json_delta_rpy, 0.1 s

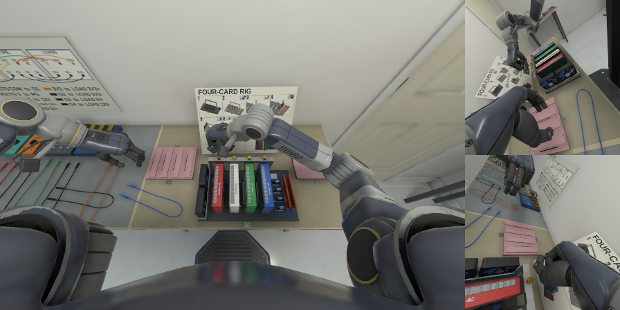R 428 59 173, 0 10 -100, 58 81 8, 0, tips 35 65 102, 20 42 63, 5 40 64, -10 37 59, -22 37 55. L 351 333 208, 0 0 -100, -18 98 0, 39, tips 15 -20 124, 23 -73 125, 7 -74 125, -10 -40 66, -21 -39 59. Base. Head 0 57. Camera 103 1 646, 54 0 -84, 0 -100 0

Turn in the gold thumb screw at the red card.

{"right": {"position": {"x": 2.7, "y": 1.1, "z": -0.3}, "rotation": {"roll": 0.7, "pitch": -0.5, "yaw": 3.6}}, "left": {"grip": 0.40}}
